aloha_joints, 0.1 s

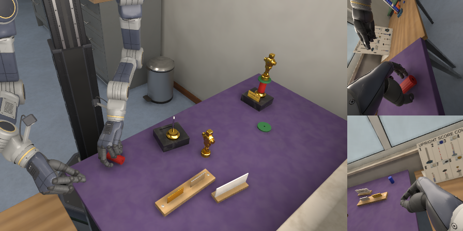R joints 55 11 -49 90 57 -54 11, 532 -124 141, 14 81 -57, 99 -17 0, 0, tips 14 40 124, 17 49 125, 6 44 71, -10 40 63, -21 39 57. L joints -10 -7 -21 99 0 -52 -30, 389 7 19, 23 16 -96, -58 81 0, 52, tips 15 -13 124, 24 -80 125, 6 -80 125, -10 -40 67, -21 -39 60. Torso joints 665. Base. Camera 1041 -137 774, -66 38 -65, 47 88 5
[-0.169, -0.118, -0.368, 1.724, 0.009, -0.913, -0.526, 0.54, 0.015, -0.013, 0.124, 0.024, -0.080, 0.125, 0.006, -0.080, 0.125, -0.010, -0.040, 0.067, -0.021, -0.039, 0.060, 0.962, 0.200, -0.863, 1.574, 0.995, -0.943, 0.189, 0.00, 0.014, 0.040, 0.124, 0.017, 0.049, 0.125, 0.006, 0.044, 0.071, -0.010, 0.040, 0.063, -0.021, 0.039, 0.057, 0.665, 0.000, 0.000, 0.000]

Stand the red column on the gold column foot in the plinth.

[-0.169, -0.118, -0.368, 1.724, 0.009, -0.914, -0.526, 0.44, 0.015, -0.018, 0.124, 0.024, -0.075, 0.125, 0.006, -0.075, 0.125, -0.010, -0.040, 0.066, -0.021, -0.039, 0.060, 0.962, 0.200, -0.863, 1.574, 0.995, -0.943, 0.189, 0.00, 0.015, 0.042, 0.123, 0.018, 0.050, 0.125, 0.006, 0.044, 0.069, -0.010, 0.041, 0.061, -0.021, 0.040, 0.056, 0.665, 0.000, 0.000, 0.000]
